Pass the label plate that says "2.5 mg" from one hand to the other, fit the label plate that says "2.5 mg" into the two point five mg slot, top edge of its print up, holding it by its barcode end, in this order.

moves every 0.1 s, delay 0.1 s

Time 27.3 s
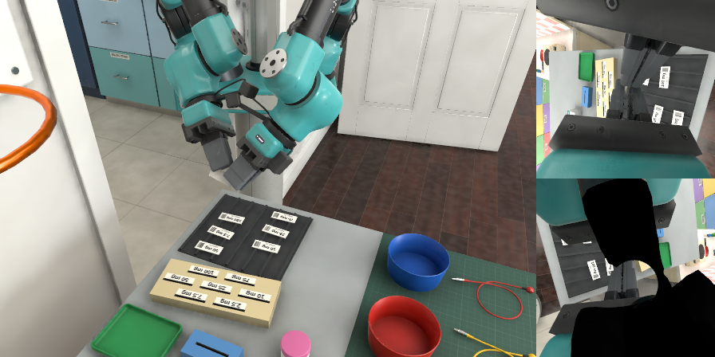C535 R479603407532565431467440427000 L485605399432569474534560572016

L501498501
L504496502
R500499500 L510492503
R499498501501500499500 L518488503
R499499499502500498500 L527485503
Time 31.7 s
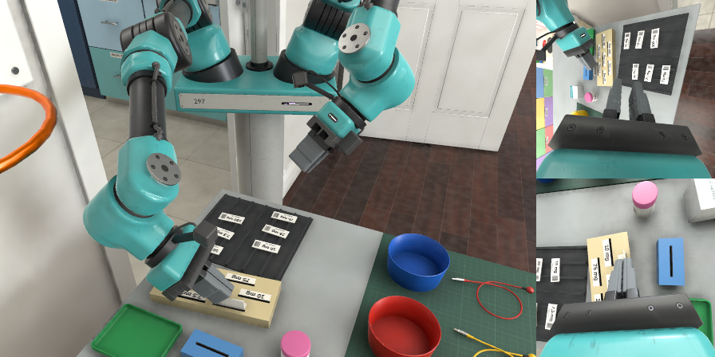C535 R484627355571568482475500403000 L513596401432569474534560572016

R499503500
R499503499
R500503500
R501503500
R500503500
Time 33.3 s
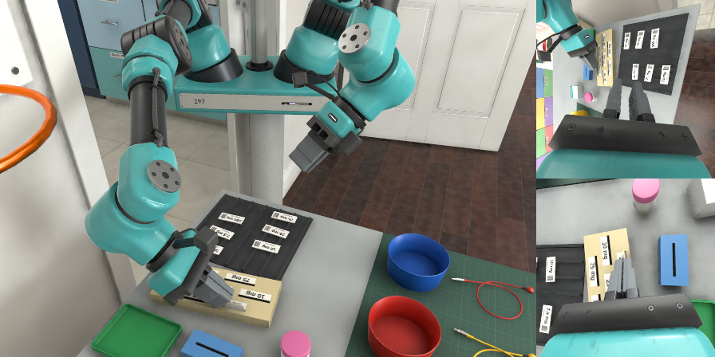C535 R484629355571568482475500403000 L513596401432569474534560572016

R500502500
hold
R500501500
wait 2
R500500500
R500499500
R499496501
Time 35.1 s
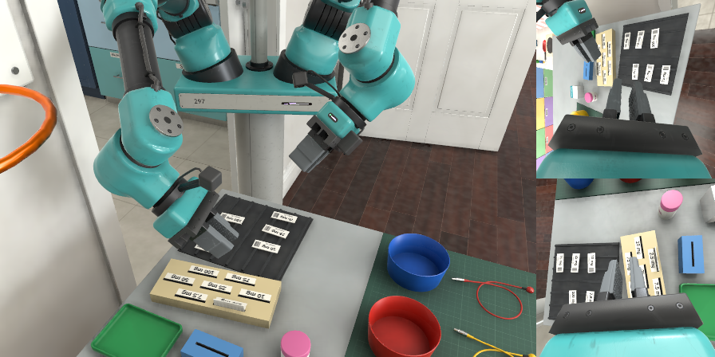C535 R485616371571568483476501403016 L513596401432569475534560572016

hold
R500500500
hold
hold
hold
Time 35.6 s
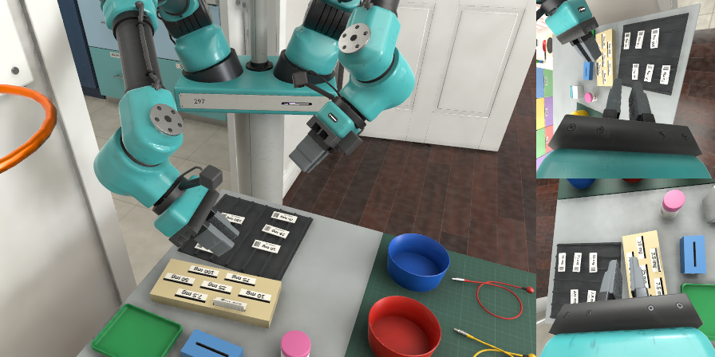C535 R485615371571568483476501403016 L513596401432569474534560572016

hold
hold
hold
hold
hold
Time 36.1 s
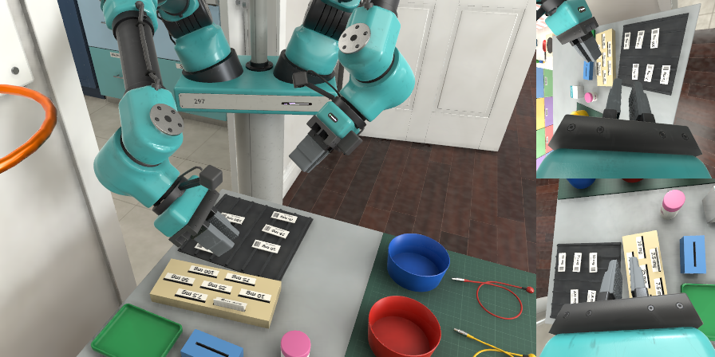C535 R485615371571568483476501403016 L513596401432569474534560572016

done
